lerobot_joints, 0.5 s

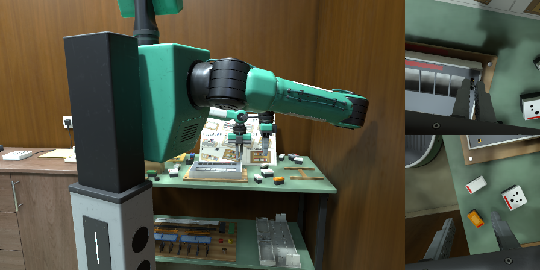R joints 71 48 -78 108 77 -92 -51, 552 -227 157, 0 0 -100, 94 34 0, 52. L joints 79 1 -97 62 83 -79 81, 655 -70 78, 0 1 -100, 33 -95 -1, 8. Torso joints 668. Base. Camera -608 -531 459, 87 46 -20, 46 -89 -2
{"right_j1.pos": 71.4, "right_j2.pos": 47.8, "right_j3.pos": -78.4, "right_j4.pos": 108.3, "right_j5.pos": 77.3, "right_j6.pos": -91.7, "right_j7.pos": -50.9, "right_grip.pos": 48, "left_j1.pos": 78.7, "left_j2.pos": 1.2, "left_j3.pos": -97.0, "left_j4.pos": 61.6, "left_j5.pos": 82.9, "left_j6.pos": -78.7, "left_j7.pos": 80.9, "left_grip.pos": 7, "t1.pos": 667.7, "forward.pos": 0.0, "left.pos": 0.0, "turn_left.pos": 0.0}

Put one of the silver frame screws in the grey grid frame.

{"right_j1.pos": 71.4, "right_j2.pos": 47.8, "right_j3.pos": -78.4, "right_j4.pos": 108.3, "right_j5.pos": 77.3, "right_j6.pos": -91.7, "right_j7.pos": -50.9, "right_grip.pos": 48, "left_j1.pos": 77.7, "left_j2.pos": 1.2, "left_j3.pos": -97.3, "left_j4.pos": 61.6, "left_j5.pos": 82.2, "left_j6.pos": -78.1, "left_j7.pos": 81.1, "left_grip.pos": 0, "t1.pos": 667.7, "forward.pos": 0.0, "left.pos": 0.0, "turn_left.pos": 0.0}
